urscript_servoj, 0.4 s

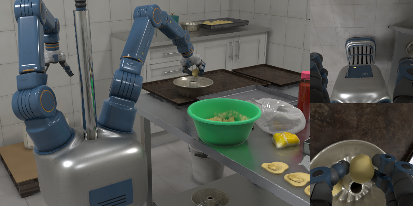R joints 26 26 -41 84 -3 28 84, 326 -723 115, 13 -50 -86, -79 -58 21, 31, tips 0 -28 116, 16 25 117, -15 25 117. L joints -49 36 -24 90 -4 66 120, 447 -30 177, 0 0 -100, 0 -100 0, 115, tips 0 72 116, 15 -71 117, -15 -71 117. Torso joints 94. Camera -1323 494 638, 82 -48 -32, -51 -86 -2
servoj([0.4489, 0.4540, -0.7225, 1.4670, -0.0439, 0.4827, 1.4721]) # right
rq_move(186) # right
set_thumb([0.000, -0.028, 0.116]) # right
set_index([0.016, 0.025, 0.117]) # right
set_middle([-0.015, 0.025, 0.117]) # right
servoj([-0.8474, 0.6273, -0.4191, 1.5675, -0.0738, 1.1556, 2.0865]) # left
rq_move(0) # left
set_thumb([0.000, 0.072, 0.116]) # left
set_index([0.015, -0.071, 0.117]) # left
set_middle([-0.015, -0.071, 0.117]) # left
set_torso([0.094])

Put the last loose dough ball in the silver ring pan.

servoj([0.4593, 0.4653, -0.7159, 1.4724, -0.0374, 0.4631, 1.4664]) # right
rq_move(188) # right
set_thumb([0.000, -0.027, 0.116]) # right
set_index([0.015, 0.024, 0.117]) # right
set_middle([-0.015, 0.024, 0.117]) # right
servoj([-0.8472, 0.6284, -0.4190, 1.5663, -0.0736, 1.1565, 2.0865]) # left
